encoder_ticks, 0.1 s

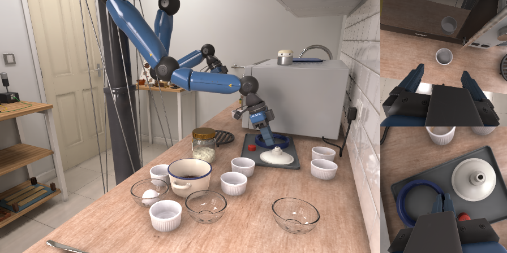R joints -9 31 56 -4 -62 10, 696 -134 32, 42 0 -91, 0 -100 0, 8. L joints 6 -20 137 3 -87 -5, 401 237 151, 50 0 -86, 0 -100 0, 94. Torso joints 830. Base. Camera 833 -1075 391, -43 85 -31, 90 44 -2
1948,2396,2682,2001,1342,2163,8,2115,1823,3607,2084,1055,1987,94,830,0,0,2048

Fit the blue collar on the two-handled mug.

1949,2401,2661,2003,1353,2161,0,2112,1828,3605,2083,1052,1989,94,830,0,0,2048
